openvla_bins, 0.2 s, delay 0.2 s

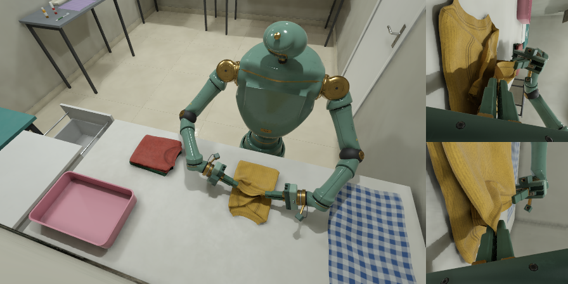R 99 191 987, 88 48 -3, 34 -66 -67, 3. L 240 229 953, -90 1 44, -26 -82 -51, 4. Base. Camera 964, -3 -62 -78

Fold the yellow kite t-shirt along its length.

124 137 123 131 127 128 0 125 137 122 130 130 127 0 128 128 128
